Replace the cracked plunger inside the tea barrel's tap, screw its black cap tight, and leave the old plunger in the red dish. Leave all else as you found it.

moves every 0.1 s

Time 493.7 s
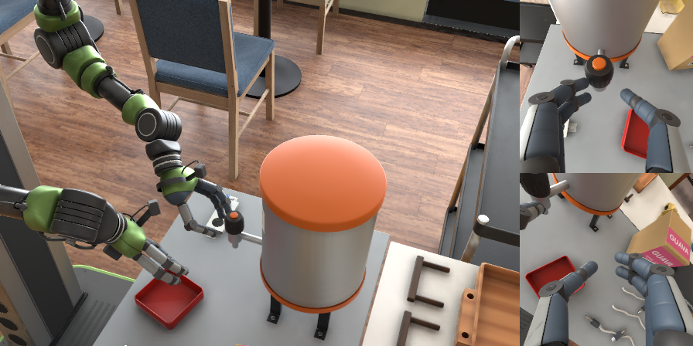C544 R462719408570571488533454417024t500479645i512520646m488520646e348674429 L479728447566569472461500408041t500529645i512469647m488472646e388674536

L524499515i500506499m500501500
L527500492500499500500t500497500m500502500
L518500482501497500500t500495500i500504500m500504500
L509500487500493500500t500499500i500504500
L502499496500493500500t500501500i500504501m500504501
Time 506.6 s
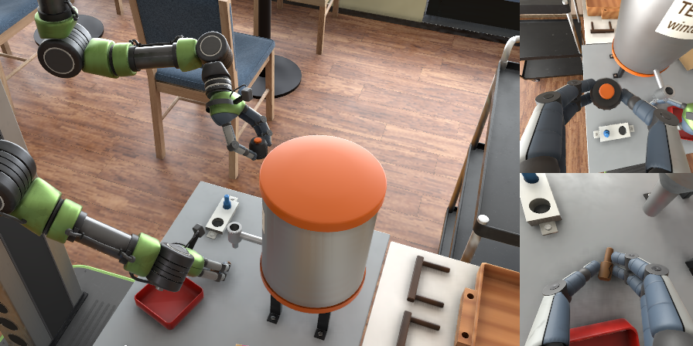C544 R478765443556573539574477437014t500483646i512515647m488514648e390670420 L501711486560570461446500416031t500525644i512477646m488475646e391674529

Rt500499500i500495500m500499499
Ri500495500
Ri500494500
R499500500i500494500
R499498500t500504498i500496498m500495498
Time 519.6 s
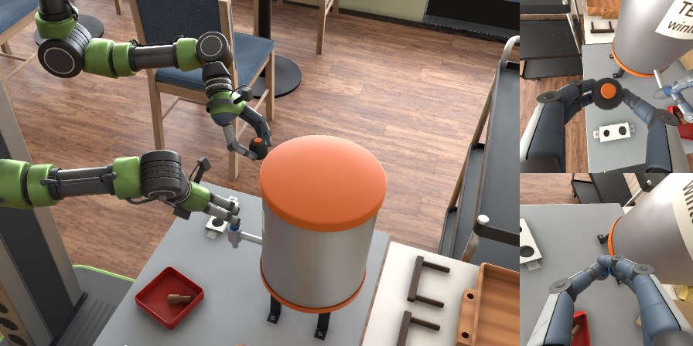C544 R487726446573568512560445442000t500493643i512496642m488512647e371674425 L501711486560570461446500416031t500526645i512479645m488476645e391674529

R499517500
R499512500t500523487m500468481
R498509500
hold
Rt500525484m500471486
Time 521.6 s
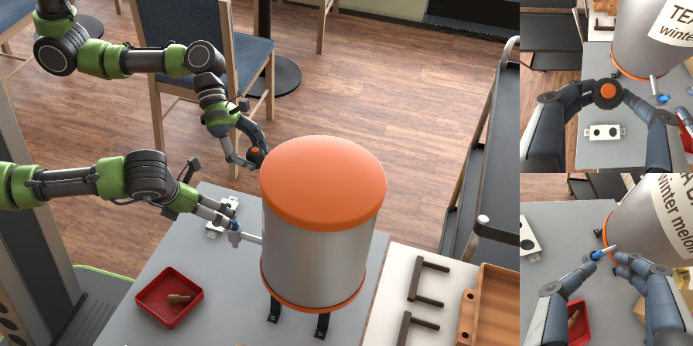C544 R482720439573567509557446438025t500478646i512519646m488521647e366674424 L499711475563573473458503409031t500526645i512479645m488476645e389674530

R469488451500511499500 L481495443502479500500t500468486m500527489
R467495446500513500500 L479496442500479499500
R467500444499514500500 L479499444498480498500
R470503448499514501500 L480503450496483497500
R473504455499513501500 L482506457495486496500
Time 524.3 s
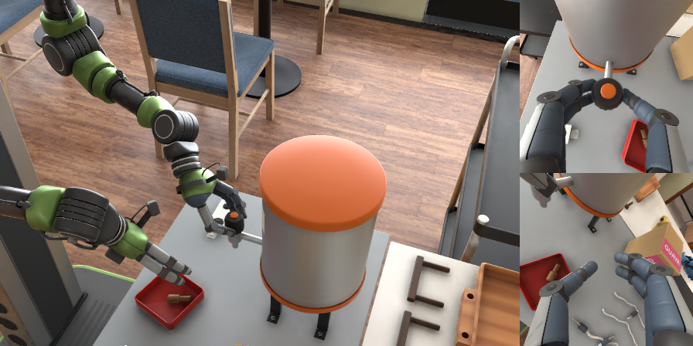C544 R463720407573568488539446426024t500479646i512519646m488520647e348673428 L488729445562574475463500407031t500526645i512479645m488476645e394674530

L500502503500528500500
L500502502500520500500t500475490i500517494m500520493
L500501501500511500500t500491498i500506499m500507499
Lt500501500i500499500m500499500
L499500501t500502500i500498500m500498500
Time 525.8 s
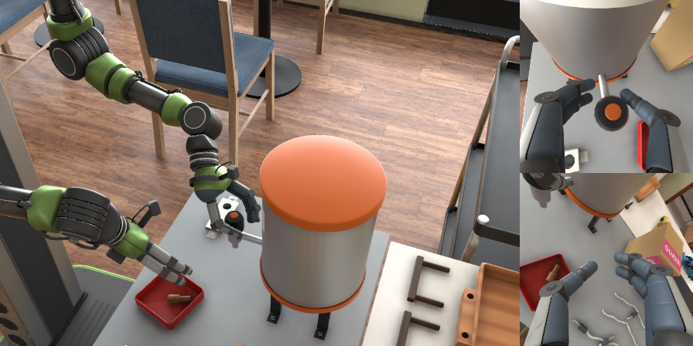C544 R463720407572568488539446426024t500479646i512519646m488520647e348674428 L495728445559570460444500417037t500529645i512476646m488474645e399674526

L479499517500493500500m500500501
L464500522500493500500t500498500
L462500528500494500500
L462500509500494499500t500491499
L467500482500493499500t500491499
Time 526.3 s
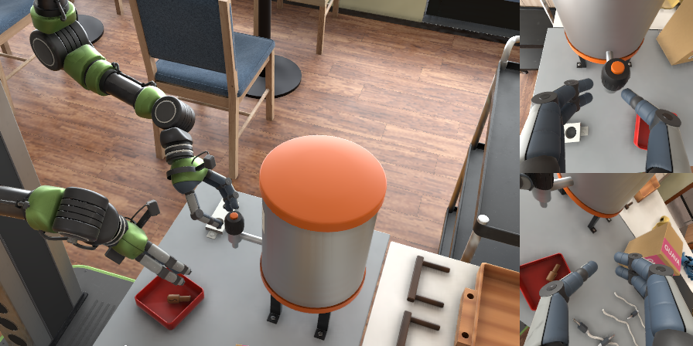C544 R463720407573568488539445426024t500479646i512519646m488520647e348674428 L481728451563570466453500412038t500529645i512473646m488473646e387674535

L494500472500493500500t500497500i500499501m500499500
L526500477500494500500t500501500
L544500476500494500500t500502500
L546500472500494500500
L535500495500494500500i500507499
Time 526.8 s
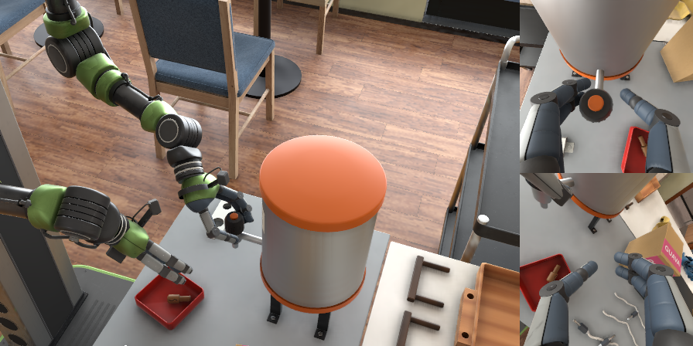C544 R464720408572568488539446426024t500479646i512519646m488520647e348674428 L492728440567570473463500407043t500529645i512471647m488467647e396675528

L519500525500494500500i500503499m500509499
L493499532500494500500i500501500m500504500
L469498520499494500500i500499500m500501500
L459499516500493500500
L459500518500493500500
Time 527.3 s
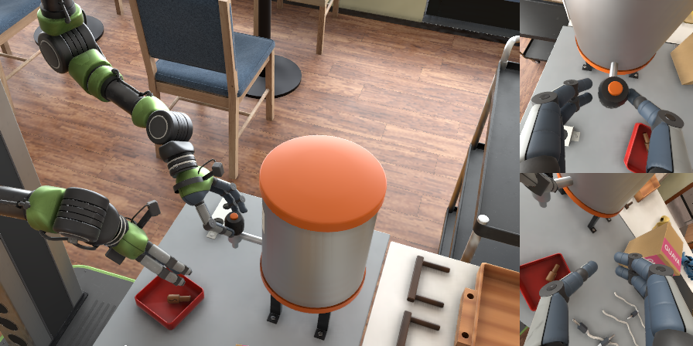C544 R463720407573568488539446426024t500479646i512519646m488520647e348674428 L486728449569570480472500404047t500536646i512472646m488472647e391674533

L464501499500494500500t500492499
L474500474500495500500t500492499
L501500471t500497500
L529500484t500501500
L546500487
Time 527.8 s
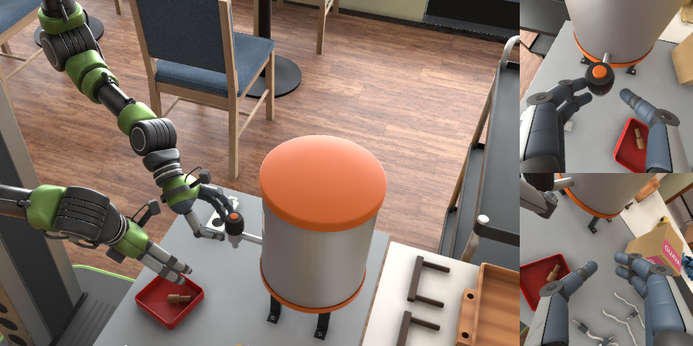C544 R463720408573568488539445426024t500479646i512519646m488520647e348674428 L484729444570570485478500402043t500529645i512465647m488472647e392674534

L549499482t500501500i500507500
L536498501i500508499
L517499527i500503500m500510499
L489500531m500504499
L468499516499500499500m500501500
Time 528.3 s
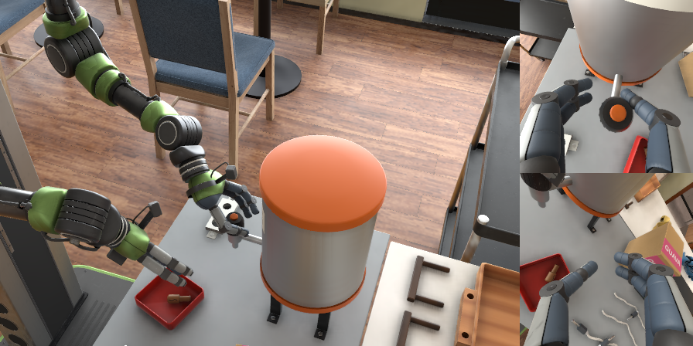C544 R464720407572568488539446426024t500479646i512519646m488520647e348674428 L493729447569570484477500403042t500532646i512472647m488472646e395675529

L459499512
L459500516
L464500499t500492499
L474500475t500491499
L502500472500500500500t500497500
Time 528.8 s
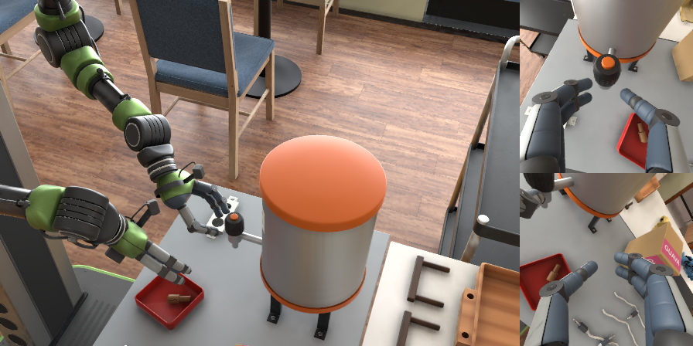C544 R463720408573568488539445426024t500479646i512519646m488520647e348674428 L478729445570570484477500403039t500528645i512472647m488472647e389674537

L530500484t500501500
L547500487
L549499482
L536499501i500508499
L517499528m500509499
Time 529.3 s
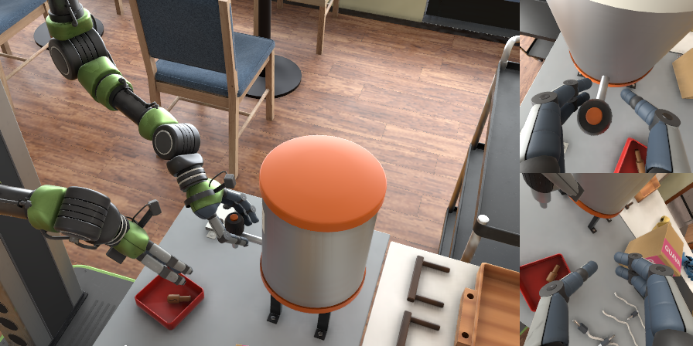C544 R464720407572568488539446426024t500479646i512519646m488520647e348674428 L495729442570570484478500403041t500530646i512472647m488470647e399674526

L489500531i500501500
L468498516i500499500m500501500
L459499512i500499500
L459500516t500495499
L464500499t500491499
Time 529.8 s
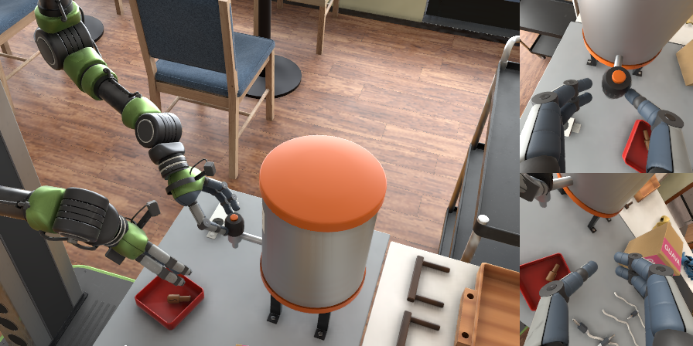C544 R463720407573568488539446426024t500479646i512519646m488520647e348674428 L482729450570570484478500403044t500533646i512472647m488472647e389674536

L474500474t500491499
L502500472t500497500
L530500484t500501500
L547500487
L549499482i500507500
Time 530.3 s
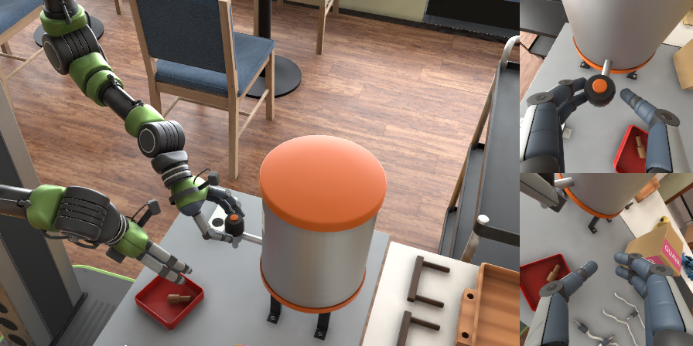C544 R463720408573568488539445426024t500479646i512519646m488520647e348674428 L489729442570570485478500402046t500529646i512468647m488464648e394675531

L533499501i500508499
L512499525i500503500m500510499
L487500527m500504499
L471498509
L474498497
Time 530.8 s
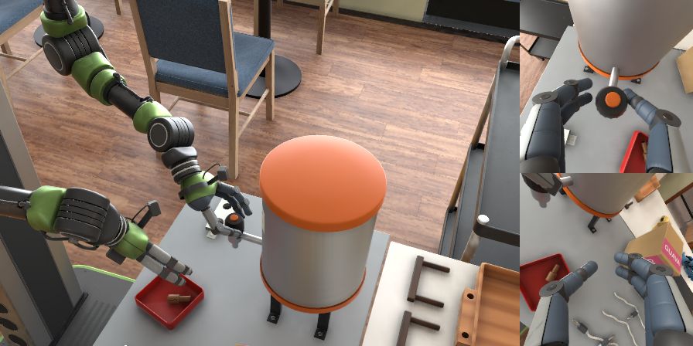C544 R463720407573568488539446426024t500479646i512519646m488520647e348674428 L489729446570570484477500403042t500531646i512472647m488473646e394675531

Lm500499500
hold
hold
hold
L509501491
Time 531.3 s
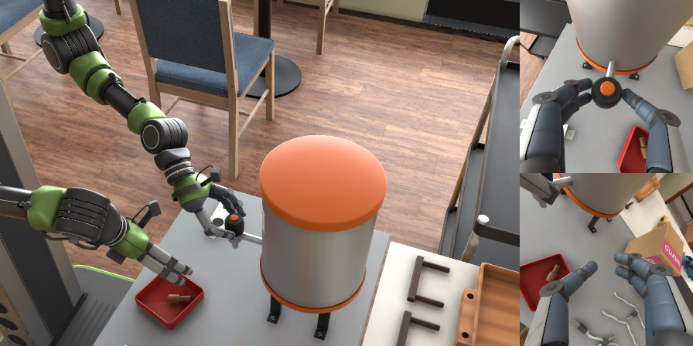C544 R464720407572568488539446426024t500479646i512519646m488520647e348674428 L488730445570570484478500403040t500530646i512472647m488472646e393674532

L518501486
L524501500
L519500520m500504500
L498500521
L474499510m500501500
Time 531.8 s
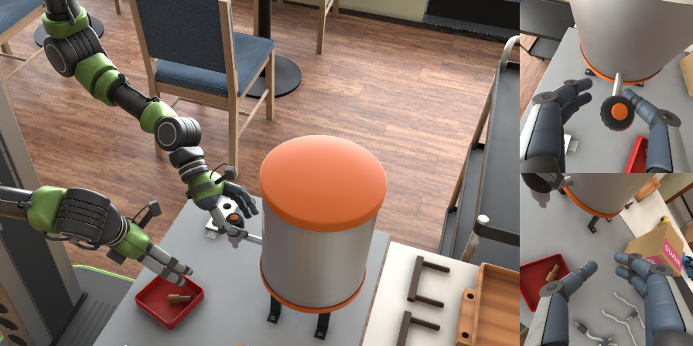C544 R464720407572568488539446426024t500479646i512519646m488520647e348674428 L494730447570570484478500403043t500532646i512472647m488472647e395675529

L460499510
L457500516t500496499
L464500500t500492499
L477500478t500490498
L504499476t500496499
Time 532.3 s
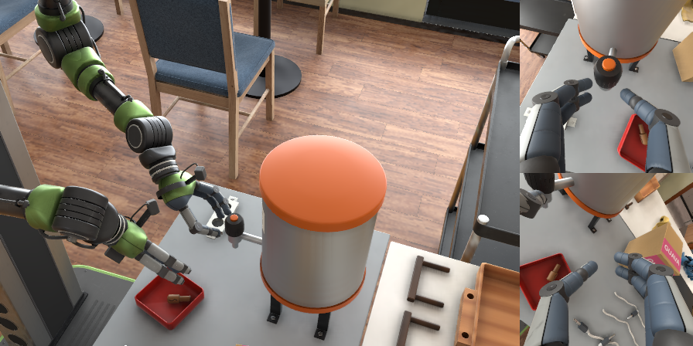C544 R463719408573568488539445426024t500479646i512519646m488520647e348674428 L479730445570570484478500403039t500528645i512472647m488472647e389674536

L526500492t500496500i500505500m500504500
L528500504500503500500t500496501i500501500m500505500
L520499503500507499500i500501500m500505500
L506500501500507500500t500500501i500502499m500501500
L501499501500506500500t500487495i500510497m500510497
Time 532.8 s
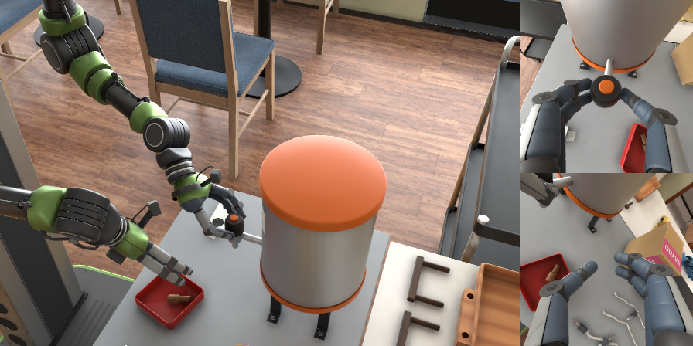C544 R463720407572568488539446426024t500479646i512519646m488520647e348674428 L487730445569570480472500404036t500527646i512473646m488474647e393674532

L500499502500506500500t500474489i500520494m500520493
L501499502500509500500t500466483i500526491m500528490
L501499502500514500500
L501498503499518499500
L501498502499518499500m500526491
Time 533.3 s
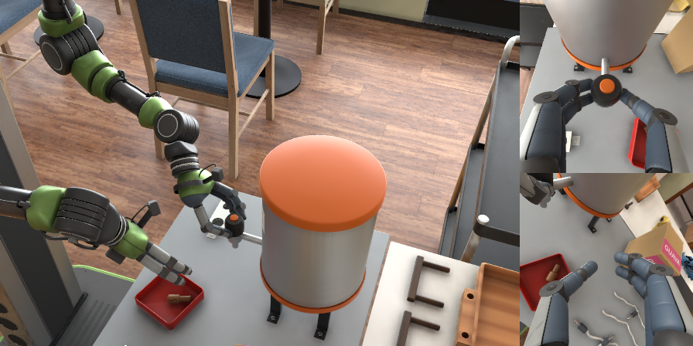C544 R463720407573568488539446426024t500479646i512519646m488520647e348674428 L487730446564570468456500410032t500525645i512475646m488477646e393674531

L502498501499515499500m500525491
L502498500500510499500
hold
Lm500523493
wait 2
L501497500499501499500t500482494i500513497m500512497
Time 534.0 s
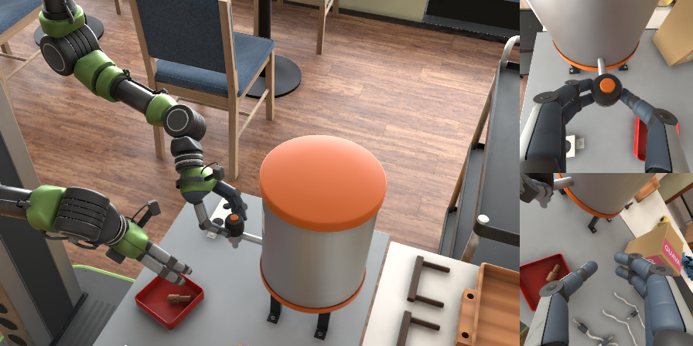C544 R463720407573568488539446426024t500479646i512519646m488520647e348674428 L487730446561570463448500415032t500525645i512475646m488477645e393675531

L500496500499499499500t500501500i500501500m500501500
Lt500501500i500499500m500499500
L499496500t500502500i500497500m500497500
L496493502t500502500i500496500m500497500
L491489505t500507499i500492500m500492500
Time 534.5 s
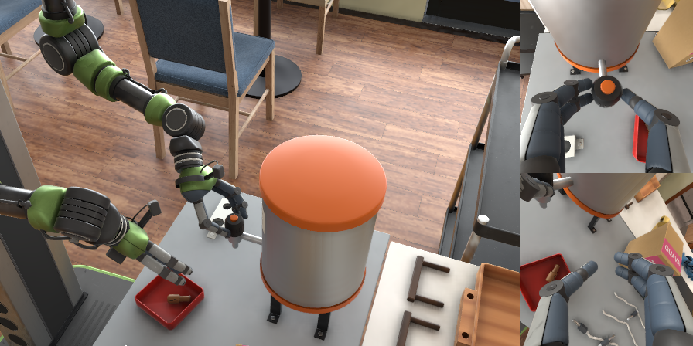C544 R464720407572568488539446426024t500479646i512519646m488520647e348674428 L487729446562569463449500414039t500529646i512472646m488474646e392674531

L485481509t500511500i500491501m500488501
L479475512t500509500i500492500
L476470514
L476470514
L480475512i500499500
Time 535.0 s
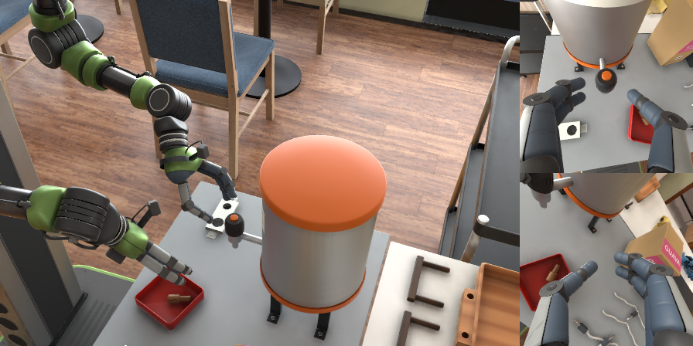C544 R463720407573568488539446426024t500479646i512519646m488520647e348674428 L479719451562569463448500414060t500539645i512462646m488462646e384673537

L486483508
L493491505
L497496502
hold
hold
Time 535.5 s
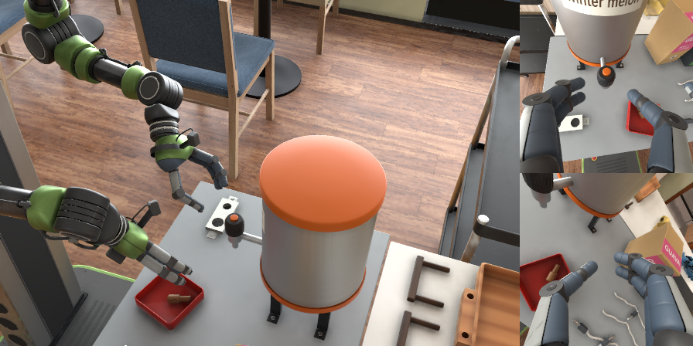C544 R463720407572568488539446426024t500479646i512519646m488520647e348674428 L475714453562569463448500414060t500539645i512462646m488462646e380673540

hold
hold
hold
hold
hold
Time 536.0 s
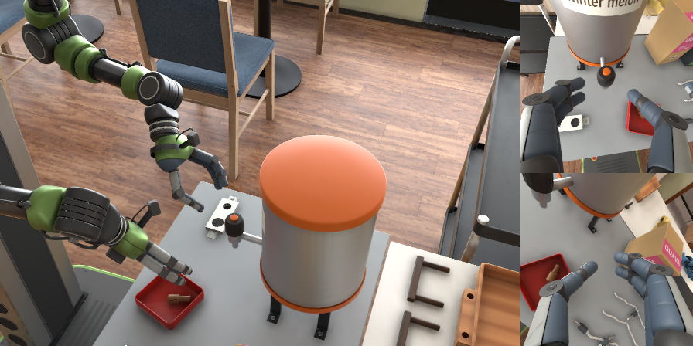C544 R463720407573568488539446426024t500479646i512519646m488520647e348674428 L475714453562569463448500414060t500539645i512462646m488462646e381673540

hold
hold
hold
hold
hold
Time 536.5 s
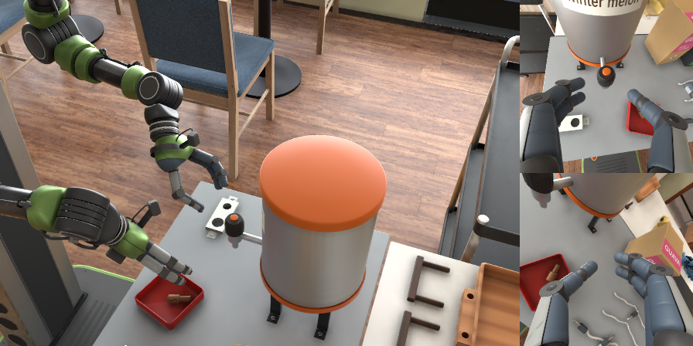C544 R463720407573568488539446426024t500479646i512519646m488520647e348674428 L475714453562569463448500414060t500539645i512462646m488462646e381673540

done
